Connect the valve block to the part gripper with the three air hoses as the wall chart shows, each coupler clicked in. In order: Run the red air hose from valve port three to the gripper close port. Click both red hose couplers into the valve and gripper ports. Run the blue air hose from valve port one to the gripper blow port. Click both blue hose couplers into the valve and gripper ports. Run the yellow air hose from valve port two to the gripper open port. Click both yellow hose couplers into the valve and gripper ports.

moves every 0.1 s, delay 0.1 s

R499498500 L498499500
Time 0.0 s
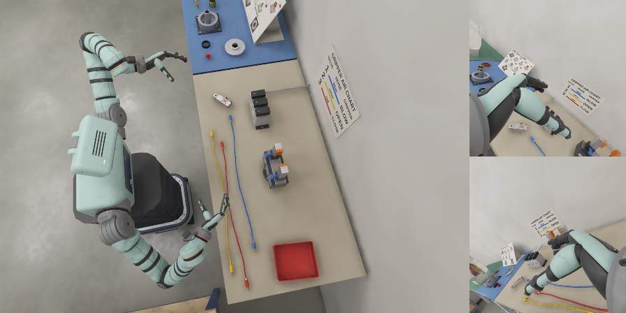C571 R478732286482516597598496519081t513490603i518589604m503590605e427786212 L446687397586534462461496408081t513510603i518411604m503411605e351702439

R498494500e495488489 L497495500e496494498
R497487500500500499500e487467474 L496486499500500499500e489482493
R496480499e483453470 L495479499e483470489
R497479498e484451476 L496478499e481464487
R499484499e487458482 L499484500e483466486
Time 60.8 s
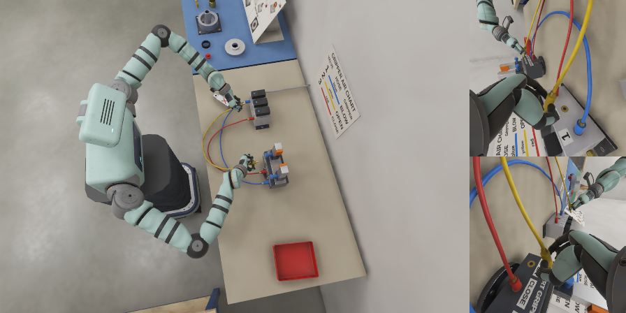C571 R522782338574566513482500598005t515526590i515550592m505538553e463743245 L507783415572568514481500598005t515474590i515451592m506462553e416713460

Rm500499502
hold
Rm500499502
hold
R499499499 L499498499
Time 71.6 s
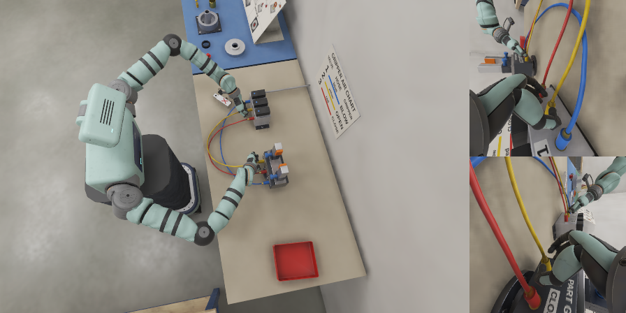C571 R528791342560579511482500598016t514520591i514559592m505536561e468741254 L514791413558581511481500598015t514480590i514441591m505464562e428715452

R482473493e497481486 L481473500i500501500
R476469487t500501500 L474468502
R472468482 L468468506
R470470478 L465470509
R473475479 L468475509
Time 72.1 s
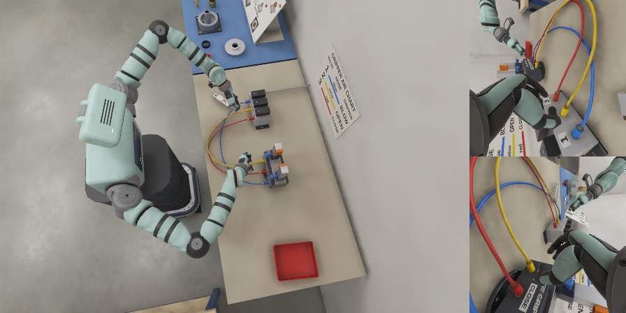C571 R515776334560579511482500598014t514521591i514558592m505536562e462730242 L499776416558580511481500598014t514479590i514442591m505464562e414700457

R478480483 L473480508
R485486487 L481486507
R490491491 L488490505
R495495496 L494495502
R498498499
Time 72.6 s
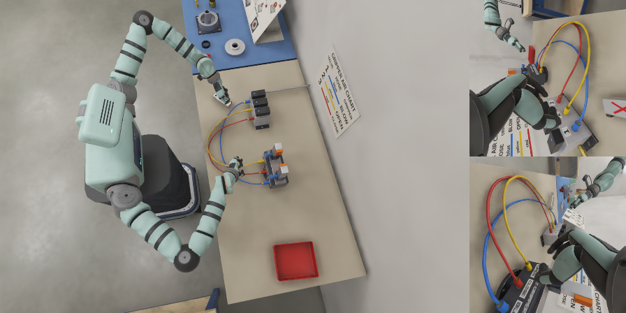C571 R508769328560579511482500598014t514521591i514558592m505536562e457725234 L490769419558581511481500598014t514479590i514442591m505464562e404695460

hold
L499498500
hold
hold
hold
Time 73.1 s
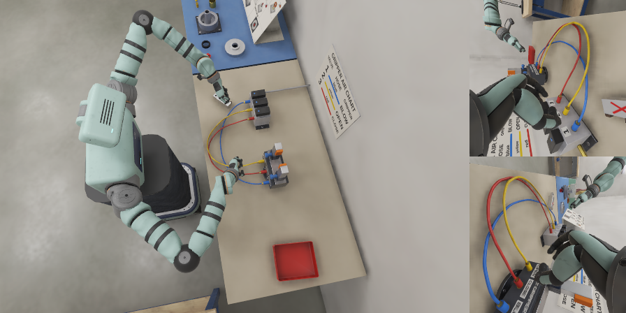C571 R508769328560579511482500598014t514521591i514558592m505536562e457725234 L490769419558581511481500598014t514479590i514442591m505464562e404695460

hold
hold
hold
hold
hold
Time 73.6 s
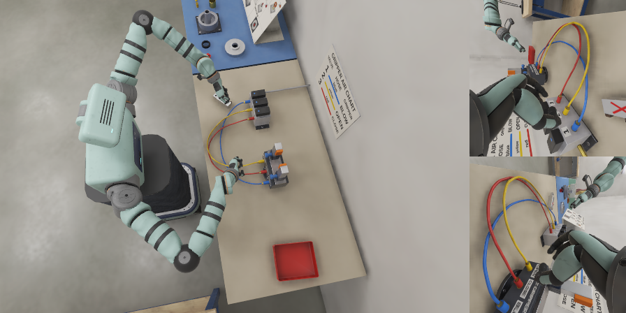C571 R508769328560579511482500598014t514521591i514558592m505536562e457725234 L490770419558581511481500598014t514479590i514442591m505464562e404695460

done
